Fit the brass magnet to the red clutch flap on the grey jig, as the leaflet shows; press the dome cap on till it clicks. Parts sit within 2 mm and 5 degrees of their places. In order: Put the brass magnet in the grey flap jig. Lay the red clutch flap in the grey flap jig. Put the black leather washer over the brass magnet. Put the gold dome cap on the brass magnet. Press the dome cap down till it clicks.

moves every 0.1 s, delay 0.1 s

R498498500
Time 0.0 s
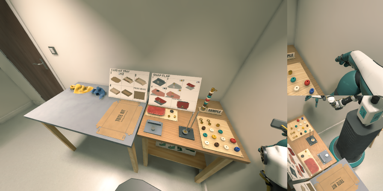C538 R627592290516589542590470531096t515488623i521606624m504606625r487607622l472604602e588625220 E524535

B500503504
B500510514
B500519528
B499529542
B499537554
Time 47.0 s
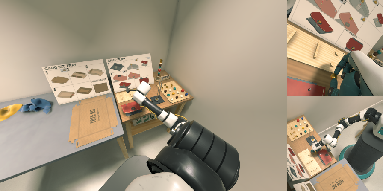C545 R498641384500600507486493599004t518532606i518559608m506543568r490541561l479540555e557616303 E453543

R480496449
R480497452
R483501459499499500500
R487506470
R493510481
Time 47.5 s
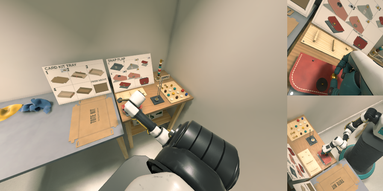C545 R490641362499600506485494599004t518532606i518559608m506543568r490541561l479540555e547628286 E453543

R497510491
R499507497
hold
hold
R499499499
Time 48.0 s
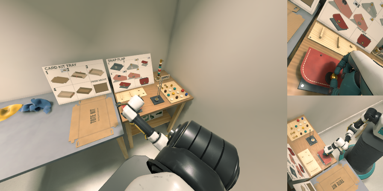C545 R489645359499600506485494599004t518532606i518559608m506543568r490541561l479540555e544630279 E453543

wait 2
R499501500
R499504500
R499505500
R499504499
hold
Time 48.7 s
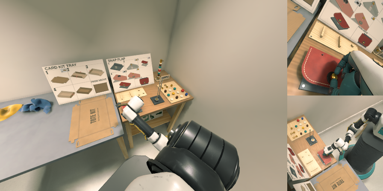C545 R489647359499600506485494599004t518532606i518559608m506543568r490541561l479540555e544631278 E453543

R500500499
hold
hold
hold
hold
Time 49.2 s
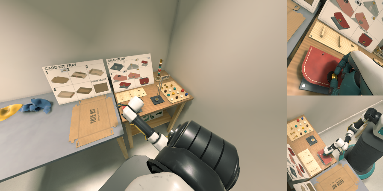C545 R489647359499600506485494599004t518532606i518559608m506543568r490541561l479540555e544631278 E453543

hold
R499499499
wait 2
Ri500498499
Rt500499500i500499500
Rt500498500i500502500
Rt500495501i500505500
Rt500495500i499508500m500500502r500500501l500500501
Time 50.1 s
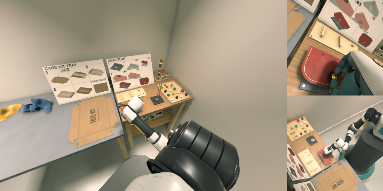C545 R488647359499600506485494599005t518531606i518559608m506543568r490541561l479540555e544631278 E453543

Rt500497500r500500502l500500502
Rm500500504r500499503l500499503
Rm500500504r500499503
R500495500
R500487500r499500502l500500501
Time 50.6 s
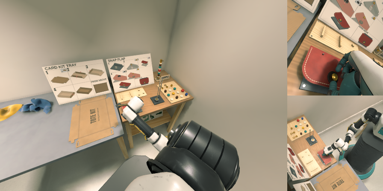C545 R488647359499600506485494599013t518527606i517567608m506543573r491540564l479539558e544631278 E453543

R500479499500501501500i500499500
R502476497500502503500r500500501
R504479496501505507500
R506486496501508511500
R506491496501511515500
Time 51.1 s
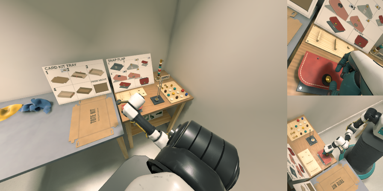C545 R489639359495600506488493599013t518527606i517567608m506543574r490540566l478539559e546629281 E453543

R506493496501512516500
R506493496502512516500
R506493495502511516500
R506493495502511516500
R507493495502511516500
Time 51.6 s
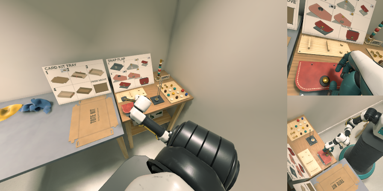C545 R492636357471595512509491599013t518527606i517567608m506543574r490540566l478539559e561626281 E453543

R507493495502512516500
R506493495502512516500
R506494495501512516500
R506494495501511516500
R505494495502511515500
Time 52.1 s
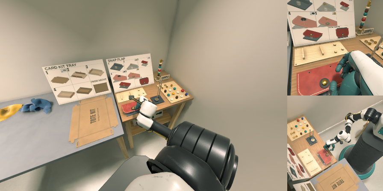C545 R494633356450584522531494595013t518527606i517567608m506543574r490540566l478539559e574620278 E453543

R505495495502511514500
R503496496501508511500
hold
hold
hold
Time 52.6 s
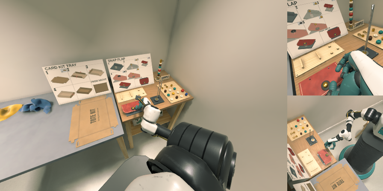C545 R496630354438572531545500589013t518527606i517567608m506543574r490540566l478539559e581616275 E453543

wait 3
R498499500
hold
hold
R498499499
hold
Ri500501500
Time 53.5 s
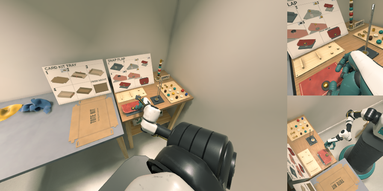C545 R496631355438572531545500589013t518527606i517567608m506543574r490540566l478539559e580616275 E453543

Rt513507503i500505503m500500505r500500501
Rt535524500i497534509m499511532r499500517l501498505
Rt545542489i502562499m497554551r496527548l497506529
Rt533553474i506562486m498597528r493579545l487542544
Rt506553467i510535484m500595491r494597513l477575523
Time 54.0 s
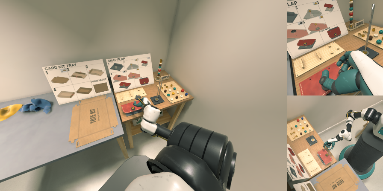C545 R496631354438572531545500589017t553549607i515604617m505558611r489542591l482539570e580617275 E453543

Rt490537475i508512491r496572482l484571496
Rt492516488i505506494m501511492r500521489l496536486
Rt497501500i499494506m500492506r500502498l500508494
Rt498485510i491463524m499453521r501479512l501494505
Rt489471514i491430528m500412501r504430509l507462513
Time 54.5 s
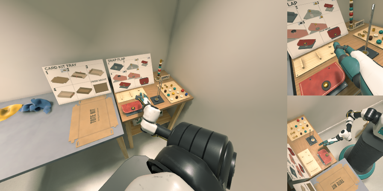C545 R496631354438572531545500589026t560601574i526640601m504646609r483637606l459616591e580617275 E453543

Rt476460508i495424515m502411463r506409474l516430493
Rt469459496m502448454r506434449l516436466
Ri501474496r502476456l504465460
Rt486485495i500495499m501497492r501497482l506493475
Rt493495498i500496499m500499494r500500495l503500491
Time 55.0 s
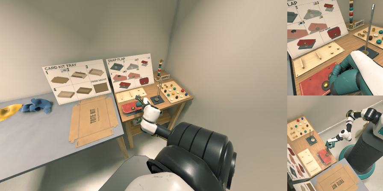C545 R496630354438572531545500589000t529550584i517552626m506544581r490540572l475538569e580617275 E453543

R497500500t497498499m500500495l501501496
R491506503t498499499i500497499
R485514507t499499499r500500499
R481520508
R481521508
